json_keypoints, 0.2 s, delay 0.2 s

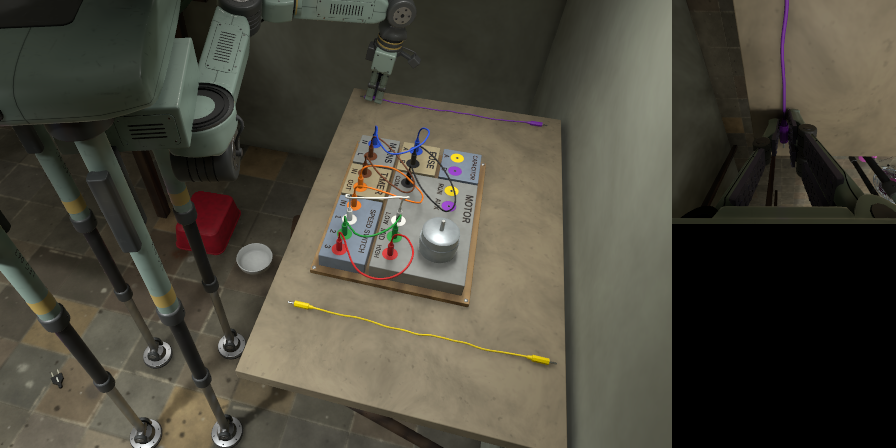R 604 406 23, -16 6 -98, -33 -94 0, 11. Base. Camera 405 -749 845, 5 65 -76, 100 -8 0
{"arm": {"points": [623.8, 399.1, 140.7, 609.2, 420.5, 22.5, 598.9, 391.5, 22.5]}, "base": [0.0, 0.0, 0.000]}

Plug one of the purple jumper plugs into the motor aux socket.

{"arm": {"points": [630.7, 394.3, 209.7, 617.6, 394.4, 90.0, 608.7, 376.6, 92.6]}, "base": [-0.1, 0.0, 0.000]}
